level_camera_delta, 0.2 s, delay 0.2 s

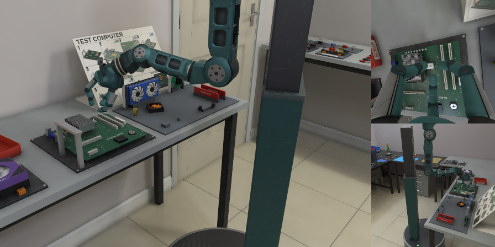R -290 489 1168, -43 90 12, 90 41 15, 28, tips 0 -22 152, 20 11 153, -19 11 153. Base. Camera 579, 1 43 90, 100 -2 0

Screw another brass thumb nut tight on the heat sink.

R564513566503498480500t500500500i500500500m500500500 B500500500
